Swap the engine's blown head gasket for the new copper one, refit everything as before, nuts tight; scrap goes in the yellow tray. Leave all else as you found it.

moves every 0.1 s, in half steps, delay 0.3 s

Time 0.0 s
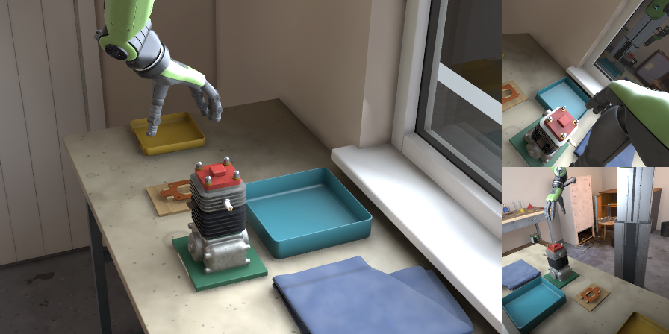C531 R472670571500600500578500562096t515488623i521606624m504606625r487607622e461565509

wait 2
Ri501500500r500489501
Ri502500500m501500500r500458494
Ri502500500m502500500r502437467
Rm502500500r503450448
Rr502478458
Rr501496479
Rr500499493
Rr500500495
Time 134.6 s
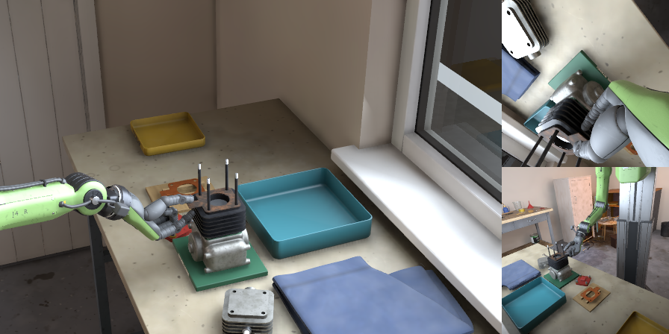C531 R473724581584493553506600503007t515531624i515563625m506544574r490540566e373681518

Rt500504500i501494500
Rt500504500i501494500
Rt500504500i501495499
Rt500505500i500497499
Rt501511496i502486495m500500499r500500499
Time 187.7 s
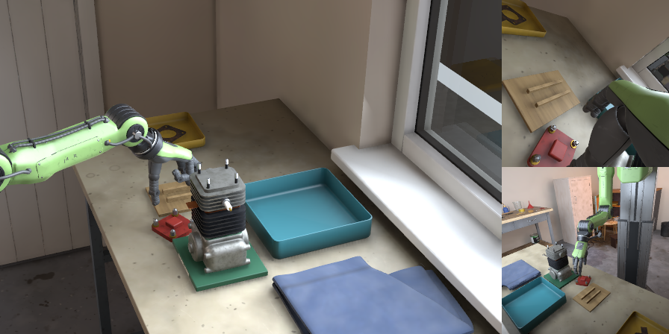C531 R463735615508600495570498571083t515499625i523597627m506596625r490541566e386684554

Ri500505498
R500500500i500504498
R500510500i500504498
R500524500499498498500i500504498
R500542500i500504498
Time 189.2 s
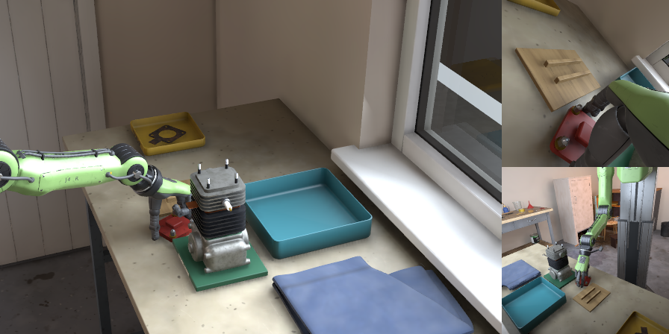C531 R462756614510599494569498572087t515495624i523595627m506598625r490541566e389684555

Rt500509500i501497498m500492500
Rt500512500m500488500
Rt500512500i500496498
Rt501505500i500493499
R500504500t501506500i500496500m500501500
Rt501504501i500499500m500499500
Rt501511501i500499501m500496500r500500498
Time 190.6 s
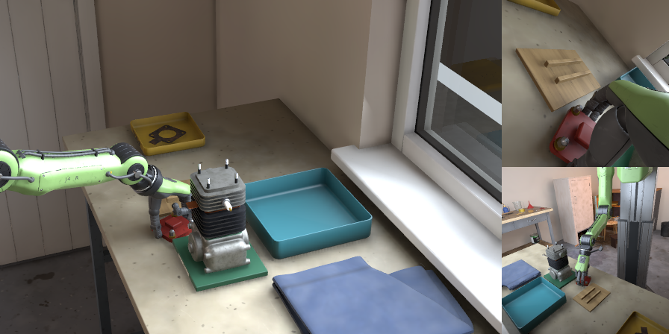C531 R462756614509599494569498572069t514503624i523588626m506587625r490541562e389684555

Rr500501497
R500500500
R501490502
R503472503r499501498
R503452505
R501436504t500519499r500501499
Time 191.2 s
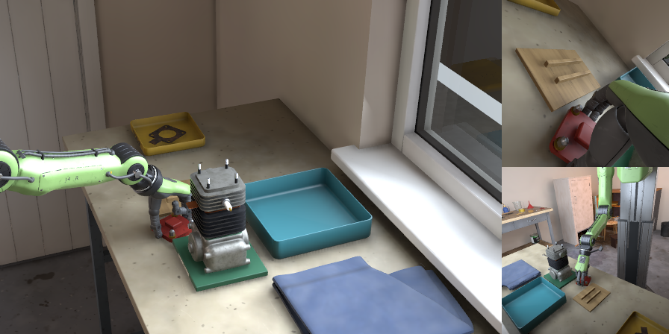C531 R462756614509599494569498572069t515504624i524588625m506587625r490541558e389684555

R503424503
R503416503
R502414501t500518500
R504414501
R506416500
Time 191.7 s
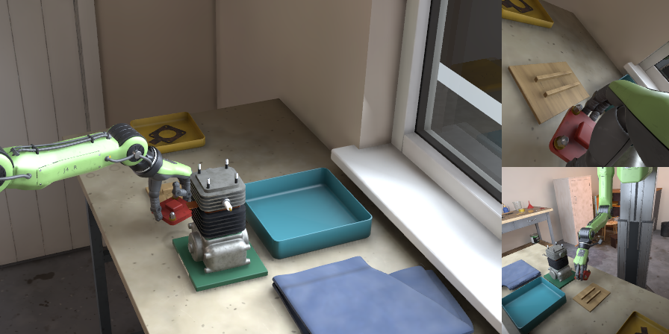C531 R463743615510599494569498572069t515504624i524588625m506587625r490543556e386684554

R506416498
R506416498
R508416498500502500500t499519499
R507414496
R508416490498504501500
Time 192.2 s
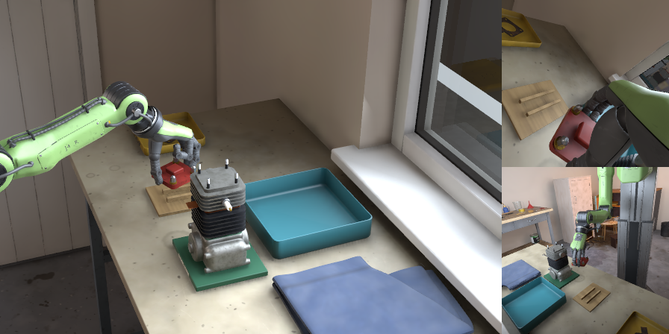C531 R464721615510599494569497572069t515504624i524588625m506587625r490543556e387684555

R509420479499508502500
R518434466499516502500
R533456454499524502500
R547478444499530502500
R554490440498534501500
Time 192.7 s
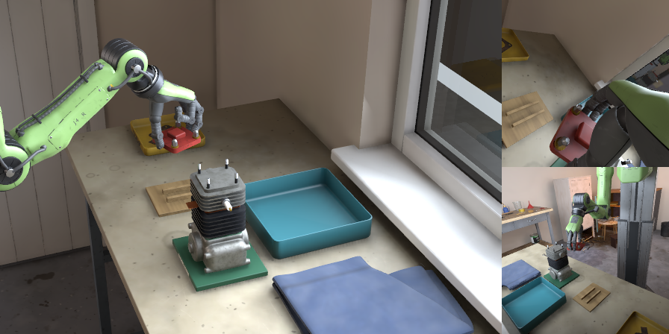C531 R466699613509599494571498570069t514504624i524588625m506588625r490543556e394683557

R556496439500534500500
R556496437499534498500
R551502443499526496500
R543516451496516493500
R530528465t502519499
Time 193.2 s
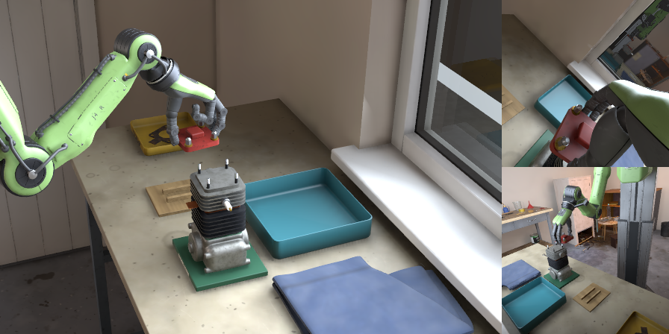C531 R477693598505599491588500548069t514504624i524588625m506588625r490543556e407680548

R516528481497500497500
R506524492
R501518498
R499512498
hold
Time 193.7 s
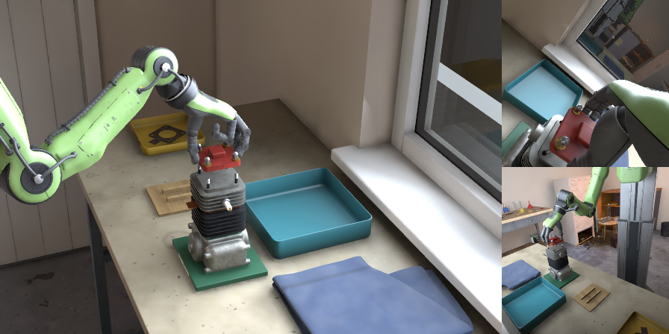C531 R487697588507599489593497536068t514504624i524588625m506588625r490543556e411678538

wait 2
R498498501
hold
R498500501
Rt500518499i500492500
hold
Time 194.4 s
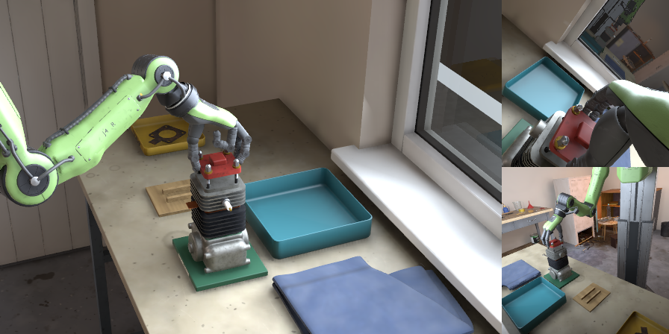C531 R488700587508599488593497537068t515504624i524588625m506588625r490543556e410679537

hold
R500500500
R499500498
hold
hold
R500500500500498500500
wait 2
R500498500500500500500
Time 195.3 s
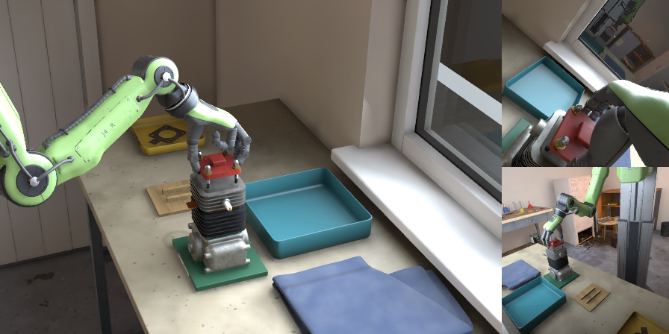C531 R487701587508599488593497537069t515504624i524588625m507587625r490543556e410679537

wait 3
R501500502
hold
R498500501
R498500501
R498502501
R500502500
R500502500
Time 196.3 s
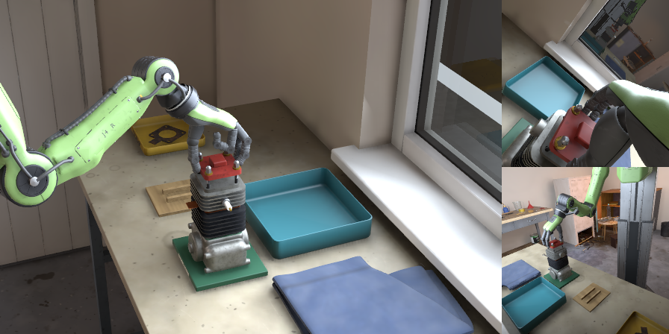C531 R488701587508599488593497537069t515504624i524588625m507587625r490543556e410679537

R500502500
R498504501
R498504501
R500504500
R500502500500502500500
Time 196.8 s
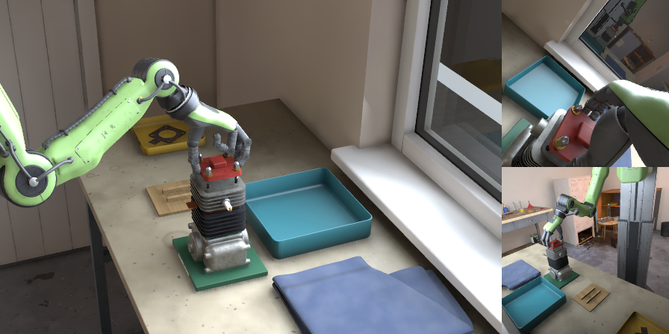C531 R488702587508599488593497537069t515504624i524588625m507587625r490543556e410679537

hold
R500500500500500500500
hold
hold
R498500501
hold
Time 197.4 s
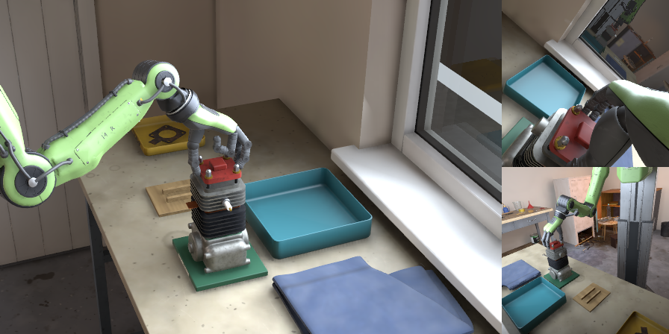C531 R488703587508599488593497537069t515504624i524588625m507587625r490543556e409679537

R498502501
hold
R499502502
R501502502
R500502500
R500502500
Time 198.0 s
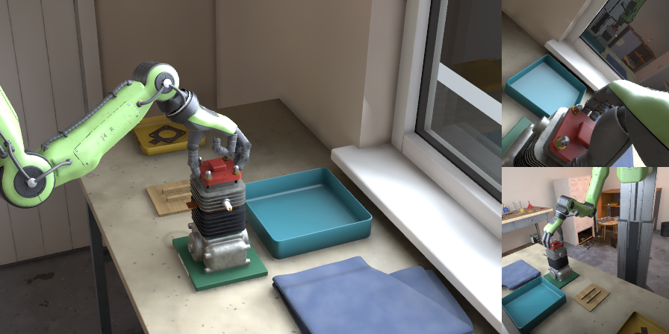C531 R487704587508599488593497537069t515504624i524588625m507587625r490543556e409679537

hold
R498502501
R498504501
hold
R501504502
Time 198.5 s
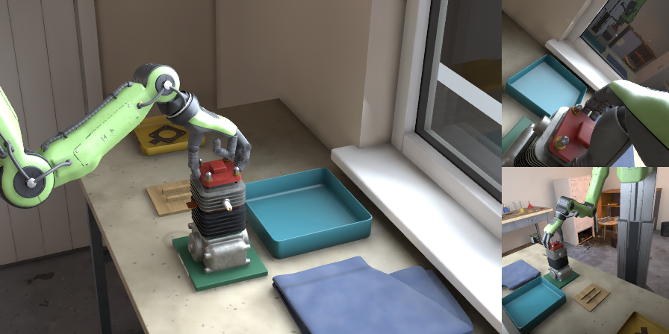C531 R488704587508599488593497537069t515504624i524588625m507587625r490543556e409679537

R501504502500500500500
R498504501
R498504501
R500504500
R500502500500502500500t499518499
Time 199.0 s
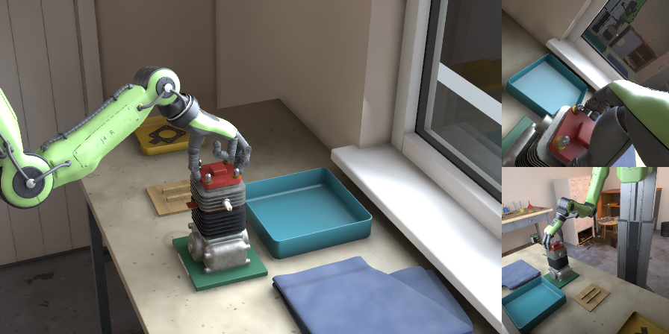C531 R488706587508599489593497537069t515504624i524588625m507587625r490543556e408679537

hold
R500502500500500500500
hold
Rt500517500i499493500
Rt500513500i500495500m500493499
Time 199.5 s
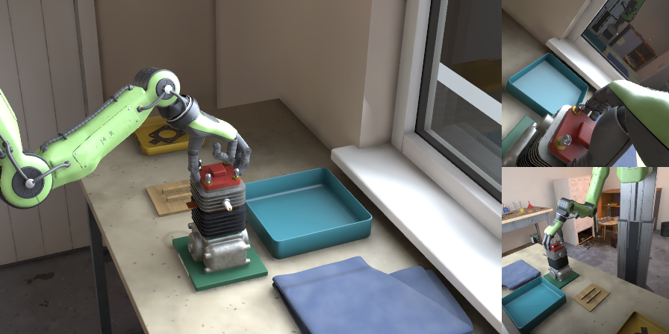C531 R487706587507599489593497537069t514504624i524588625m507587625r490543556e408679537

Rt500504500i500498500m500498500
Rt500499500i500501500m500501500
Rt500498500i500502500m500502500
Rt500497500i500503500m500503500
Rt500496500i500504500m500504500
Rt501493500i500508500m500508500r500498504
Rt501495500r500499505
Rr500499505
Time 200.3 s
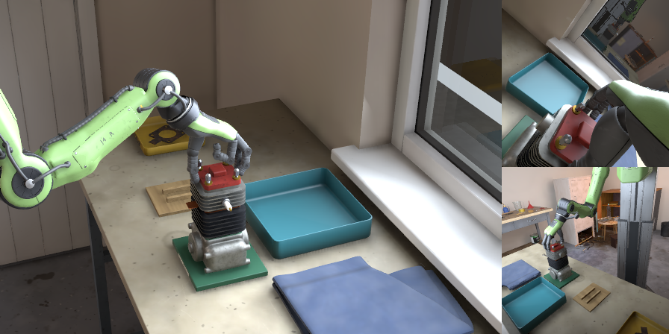C531 R487707587507599489593497537074t514501624i524590625m507590625r490543556e408679537

Rr500499506
hold
hold
R500486500r500500502
R501470502r500500501
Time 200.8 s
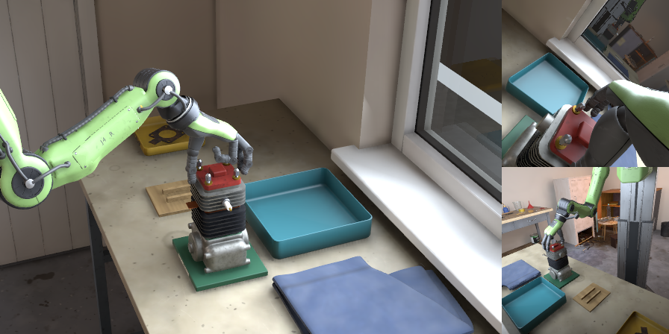C531 R487707587507599489593497537088t515495624i524598625m507598625r490541562e408679537

R501456502498500499500
R500450500
R500454500498500499500
R500464500498500501500
R498480501498500501500
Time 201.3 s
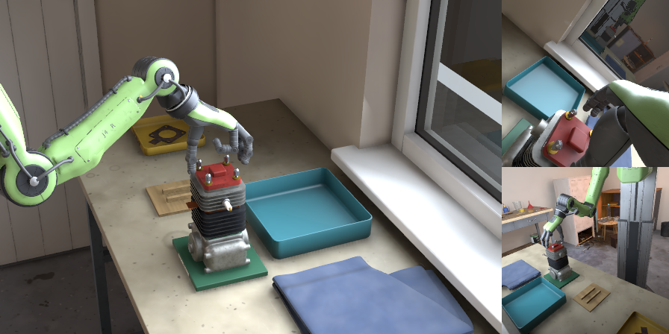C531 R488700587508599488593497537088t515495624i524598625m507598625r490540566e410679537

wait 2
R500500500
hold
R500490500e500490500
R500476500e500476500
R500460500e502462501
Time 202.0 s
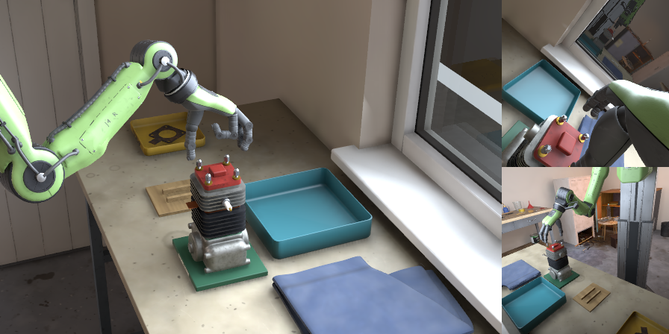C531 R487694587508599487593497537088t515495624i524598625m507598625r490540566e413678539

R500448500e504456501
R500446500e504454501
R500452500e502456501
R500460500e500458500
R500460500e500458500
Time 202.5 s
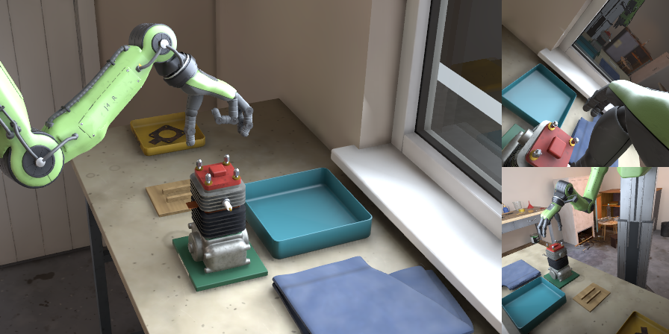C531 R487684587508599486593497537088t515495624i524598625m507598625r490540566e413671539

R500466500e496458499
R500480500e495470497
hold
hold
hold
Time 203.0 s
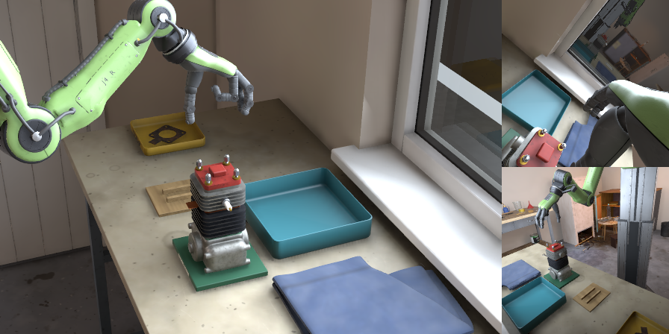C531 R488674587508599486593497537088t515495624i524598625m507598625r490540566e413659539

hold
hold
R498498501 B500500494
B500500479
R499500498 B500500460
B500500447
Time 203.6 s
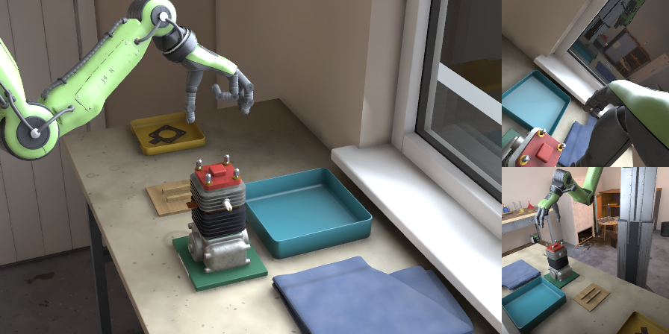C531 R488674587508599487593497537088t515495624i524598625m507598625r490540566e413658539

R499500496 B500500443
B500500448
B500500462
B500500481
hold
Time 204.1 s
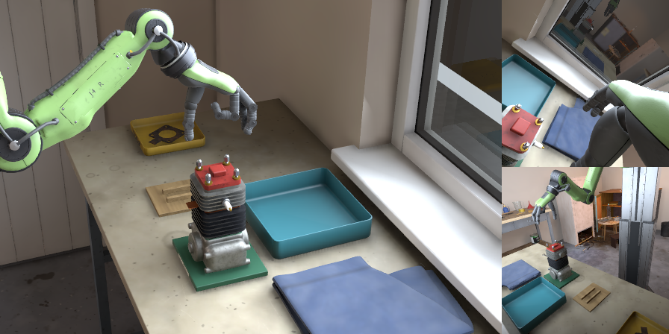C531 R489674566506599485597497523088t515495624i524598625m507598625r490540566e408658528

R501500504
hold
hold
hold
R500506506491488506500t500495500i499506500m500506500
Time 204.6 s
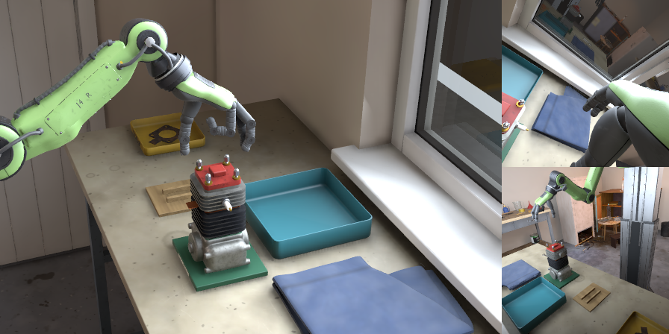C531 R488674555505599485599497516088t515495624i524598625m507598625r490540566e404658524

R498516515481474513500t500493499i499508499m500509500
R496522524470458520500i500506499
R494524531466444526500
R494520541464432528500
R494516545467424530500
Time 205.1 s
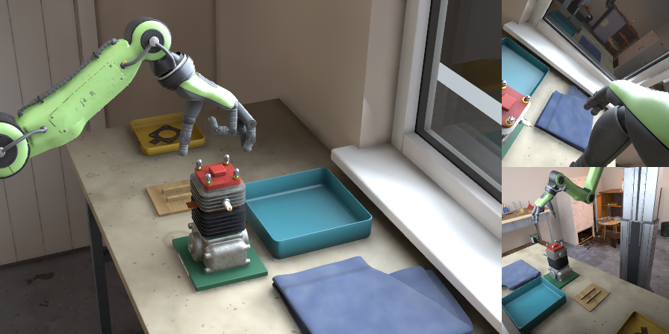C531 R488675557502598479597503525096t515490624i524604625m507603626r490540566e406658527

R493510550468420529500
R491506550472418528500
R492504548478416525500
R493506543480414520500
R494506539482412517500
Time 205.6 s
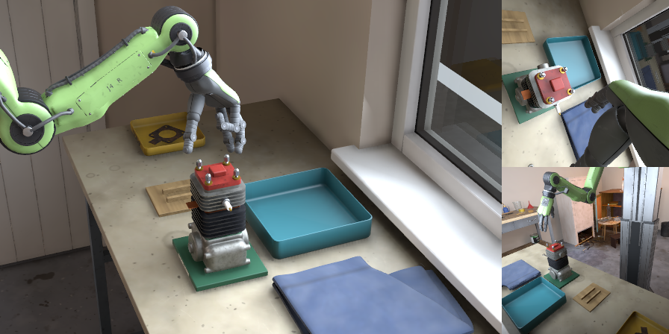C531 R486680566502587450560539570096t515488623i524606624m507607625r490540566e413655543

R495508535484410517500
R496512530487410514500
R497516528489410511500
R497518528492410508500
R498518530494410508500
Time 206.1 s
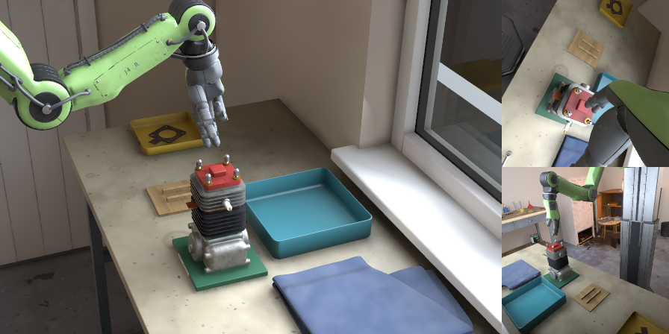C531 R485681576529579446488559580096t515488623i524606624m507607625r490540566e416651555

R495516528496418507500
R495514528498426507500
R496510524500444506500
R496508516499460504500
R496504509501478502500
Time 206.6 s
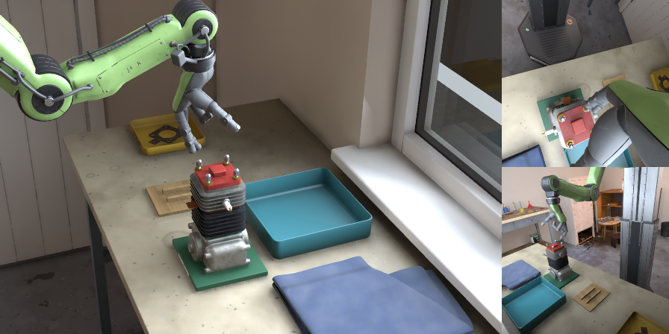C531 R486686584554579473434561545096t515488623i524606624m507607625r490540566e416650560

hold
hold
hold
R500514500
R500528500
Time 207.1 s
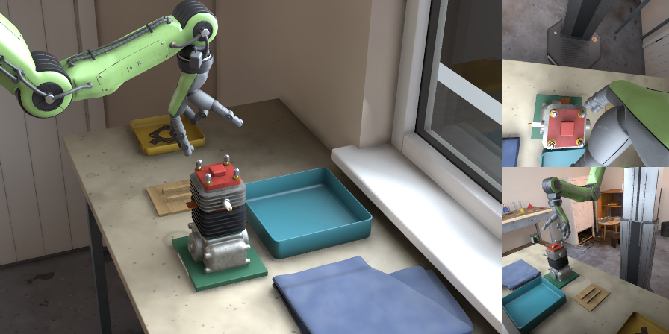C531 R485688589558581494420558516096t515488623i524606624m507607625r490540566e415649562

R500534500
R500530500
R500518500
R500506500500500500500
hold
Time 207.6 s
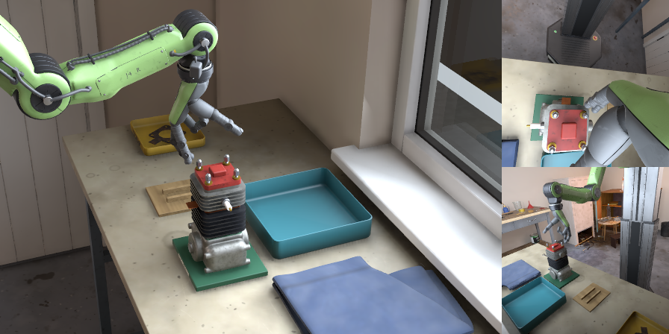C531 R485693589558581494420558516096t515488623i524606624m507607625r490540566e414650562

hold
R507500488498458499500
R517500479497422495500
R521500486497438497500
R519498501499484498500
R510498506501540502500
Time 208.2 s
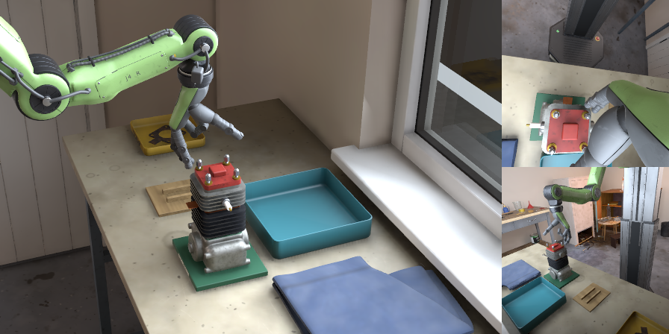C531 R485695589559581500419558507096t515488623i524606624m507607625r490540566e414650561

R497500505501584504500
R495500503501604502500m498499500
R499500504501610502500m496497501
R505498505498612501500m495494501
R510500506498600501500m495491502
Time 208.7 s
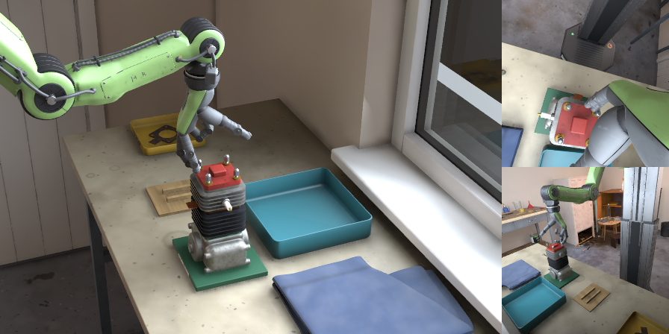C531 R488695587558581497419558508096t515488623i524606624m510609625r490540566e417649560

R503500520502524499500i497498501m498496501
R497498534507444496500i495496502m500501500
R484500519507400496500i496495502
R480500495503390495500i499499500
R492500477498390494500
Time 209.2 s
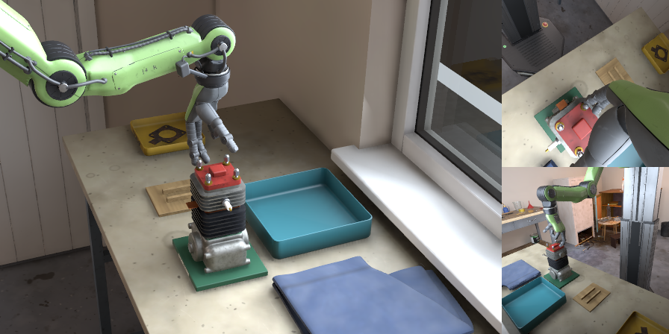C531 R487695585537582456447558562096t515488623i528610623m505605625r490540566e421645563

R511500472496400493500i501502499
R523500486497438495500
R523500502498484499500
R510500508501540502500
R497500503501584504500
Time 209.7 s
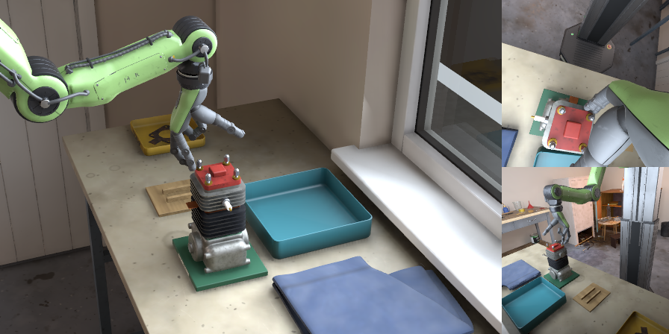C531 R486695588559580509420560493096t515488623i523601626m506606625r490540566e414651559

R494500502501604504500
R500500506501610502500m497499501
R505500509500614500500
R510500516499600498500m492496502
R510502530503526497500m489492502
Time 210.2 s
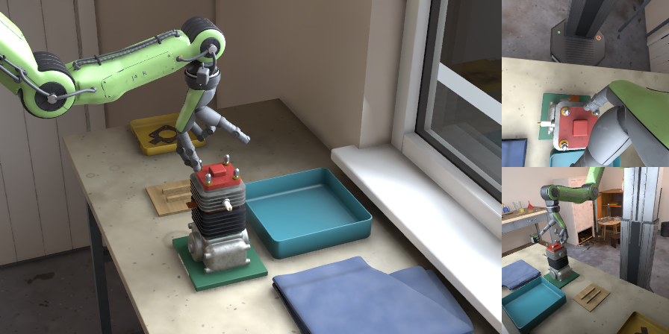C531 R488695585556581485422558523096t515488623i523601626m512608625r490540566e418648561

R502502537507444496500i497504499m495494501
R490498525509402494500i492504499m499500500
R485500498504392493500i495504499m501502500
R492500479500392494500i498502499
R509500473496402493500i501500500
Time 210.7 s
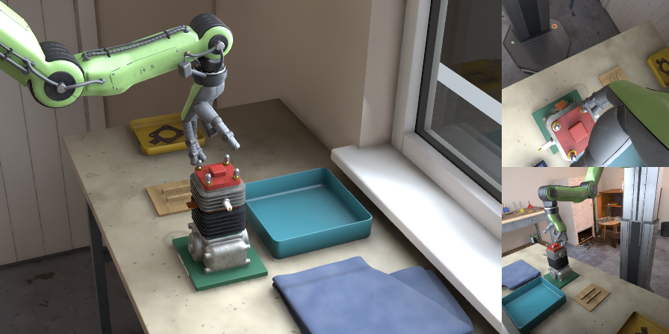C531 R487695588545583466435556551096t515488623i527604625m505605626r490540566e420646564

R523500484497438497500
R523502500498484499500
R512500507501540502500
R497500505501584502500
R493498504501604502500
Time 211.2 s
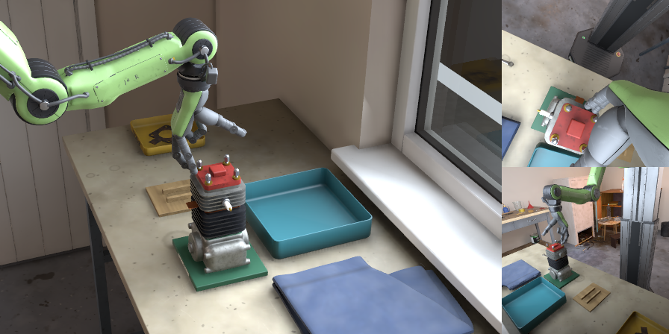C531 R487695587558580514421560486096t515488623i524604625m506606626r490540566e415651559

R496498507501610502500m496499500
R503498512501614502500m495498500
R509498518500600500500m492497501
R508498539505526497500m488495502
R506498554511446493500m485493503
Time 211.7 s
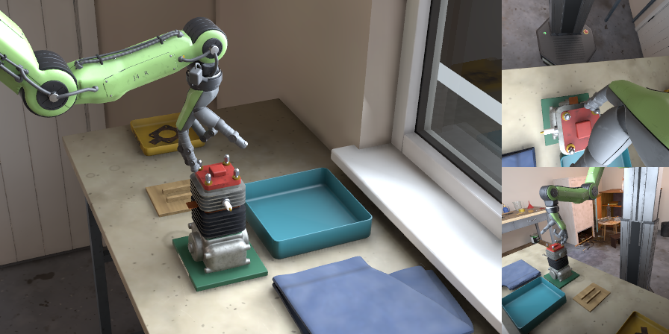C531 R487695584552582474427558537096t515488623i525605625m514608625r490540566e419647561

R491502529509404494500m492493501
R482500494505392495500i498500500m499500500
R489498474500392494500i499501500m502502500
R509498471498402492500i500501500m503502500
R522500488497438495500
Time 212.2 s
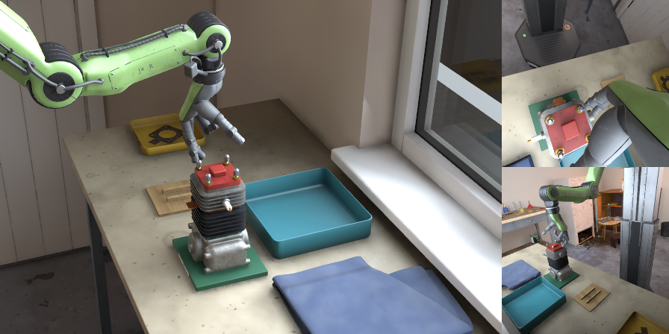C531 R487695590552582477427557538096t515488623i524605625m504605626r490540566e418647564

R524502504498484499500
R513500509501540502500
R497500503501584504500
R492500502501606504500
R498500507501612502500m497499500
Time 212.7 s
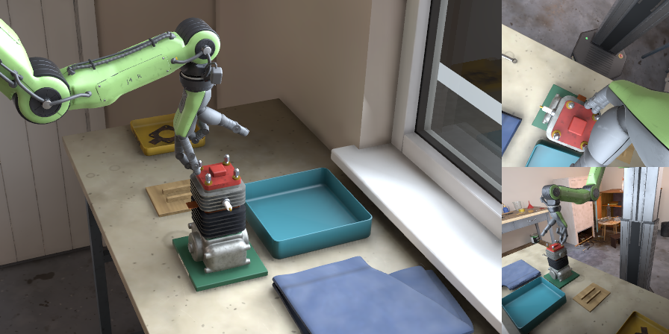C531 R488695588558580514422560485096t515488623i524605625m506606626r490540566e416650559

R505500511500612500500
R510500516499600498500m492497501
R510502530503526497500m490493503
R501502535508446498500m495496501
R486500518507402496500i496498501m499500500
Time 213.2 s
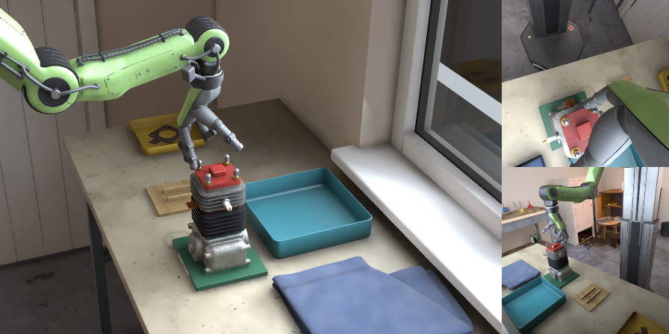C531 R486695584545582464436557550096t515488623i525604625m515612623r490540566e420646562

R479498491505392495500m501501500
R491498475500390494500i500501500
R512500474496400493500
R524502487497438497500
R523502502498484499500
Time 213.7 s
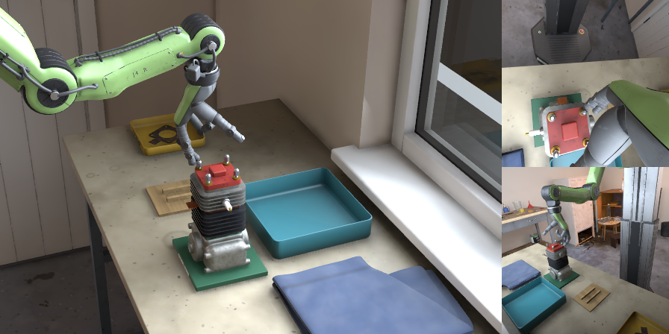C531 R485695590556582488421557523096t515488623i523605624m505606625r490540566e416649562

R512500505500540500500
R497500503501584502500
R493498504501604504500
R496498509501610502500m497499500
R503498512500612500500m493498500
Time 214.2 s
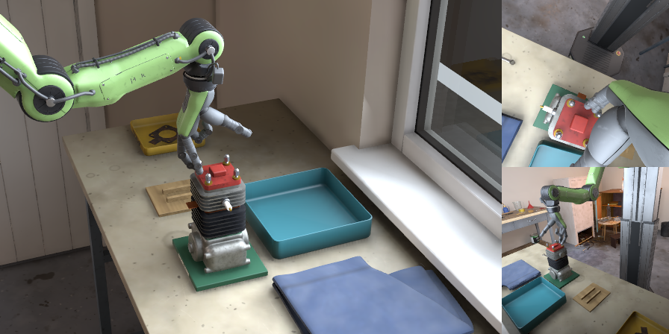C531 R489695588559580511421560488096t515488623i523604625m506607625r490540566e416649560

R509498518500600500500m490497501
R508498539505526497500m486495502
R506496554511448493500m484493502
R494500531509404494500
R482502501505400495500i498501500m501500500
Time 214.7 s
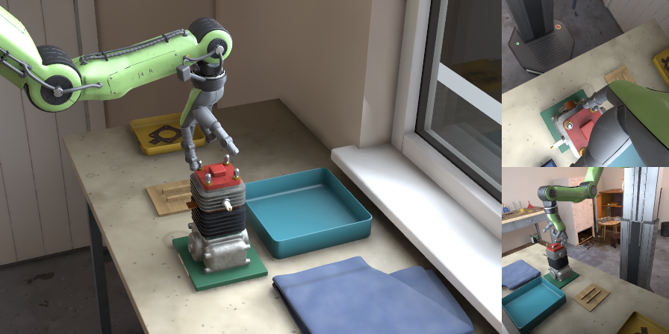C531 R485695582537582456443557559096t515488623i527604625m518611623r490540566e421645562

R480500487503436495500m504502500
R491498490501476498500
hold
Ri501500500
hold
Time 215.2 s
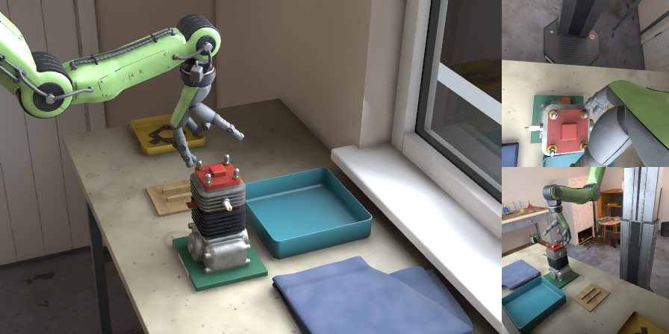C531 R485695589557582493420558518096t515488623i523605624m505605625r490540566e415650562

R500498500
hold
hold
R501498502
hold
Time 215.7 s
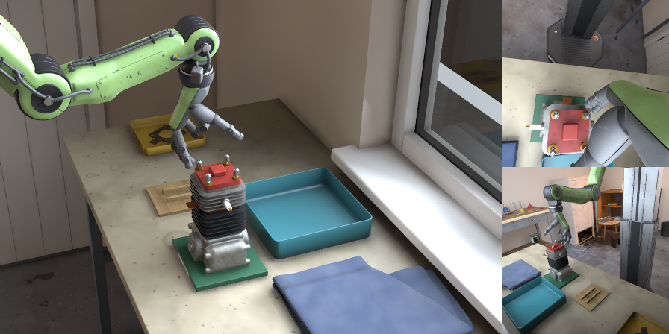C531 R485695589557582493420558516096t515488623i524606624m506606625r490540566e414650562

hold
hold
hold
hold
hold
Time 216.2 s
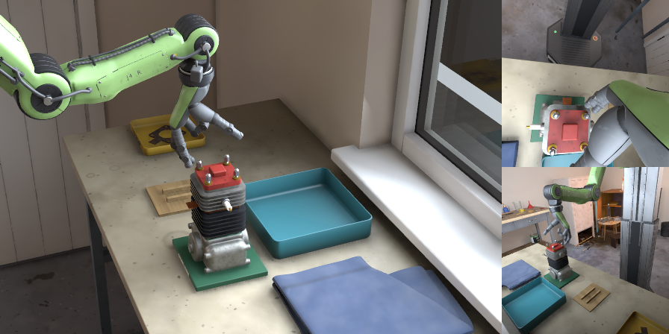C531 R485695589557582493420558516096t515488623i524606624m506606625r490540566e414650562

hold
R501500498499492498500
R507500488499456496500
R515500479497426495500
R520500488497442497500
